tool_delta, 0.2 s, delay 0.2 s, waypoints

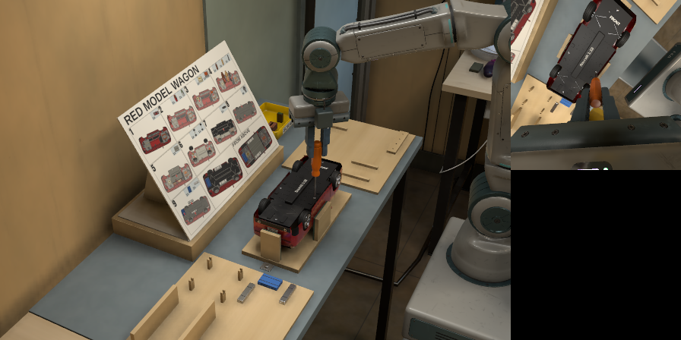R 114 758 1170, 0 100 0, 98 0 21, 17. Camera 983, -1 57 82, 100 2 0

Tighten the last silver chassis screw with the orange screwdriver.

R500501500500500387483
